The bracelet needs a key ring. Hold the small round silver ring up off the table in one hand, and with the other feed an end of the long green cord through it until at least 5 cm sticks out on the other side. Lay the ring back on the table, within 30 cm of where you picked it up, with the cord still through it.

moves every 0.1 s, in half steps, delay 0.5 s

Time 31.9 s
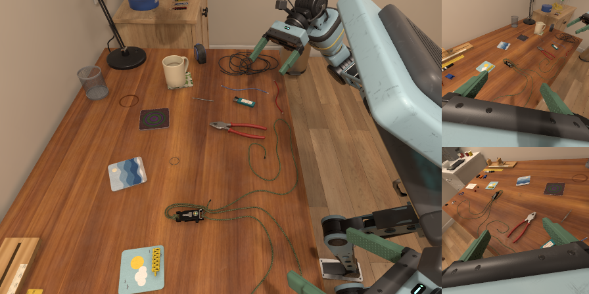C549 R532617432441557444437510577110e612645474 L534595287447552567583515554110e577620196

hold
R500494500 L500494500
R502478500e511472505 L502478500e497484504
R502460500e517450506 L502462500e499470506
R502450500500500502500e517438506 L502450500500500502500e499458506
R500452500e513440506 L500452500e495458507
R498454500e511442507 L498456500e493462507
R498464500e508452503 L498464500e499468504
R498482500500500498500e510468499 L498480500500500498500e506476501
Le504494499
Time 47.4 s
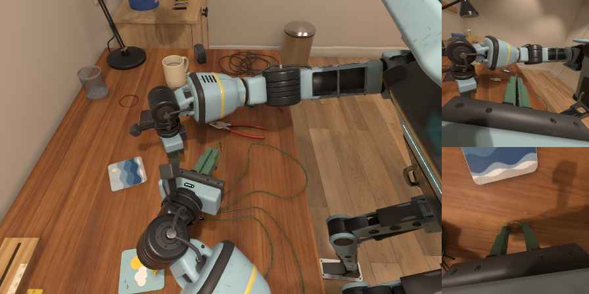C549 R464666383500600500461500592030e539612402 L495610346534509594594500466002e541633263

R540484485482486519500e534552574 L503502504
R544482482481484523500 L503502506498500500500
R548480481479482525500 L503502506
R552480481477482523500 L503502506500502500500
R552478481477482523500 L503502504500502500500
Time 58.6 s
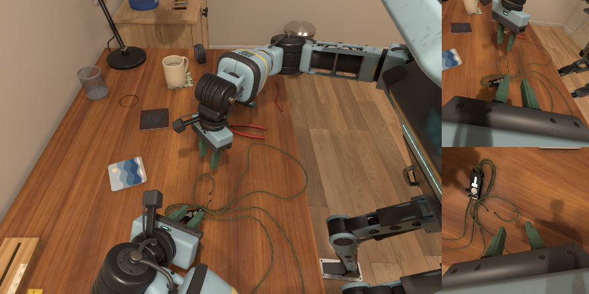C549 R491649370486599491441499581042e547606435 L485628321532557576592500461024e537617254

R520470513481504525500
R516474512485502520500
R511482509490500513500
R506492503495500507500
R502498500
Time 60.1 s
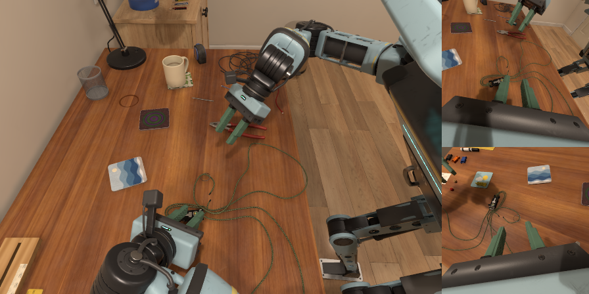C549 R501634377446577465446500584042e568610461 L485628321532557576592500461024e537617254

hold
hold
hold
hold
hold
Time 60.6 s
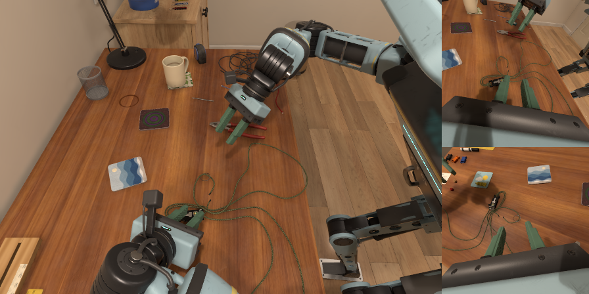C549 R501634377446577465446500584042e568610461 L485628321532557576592500461024e537617254

done
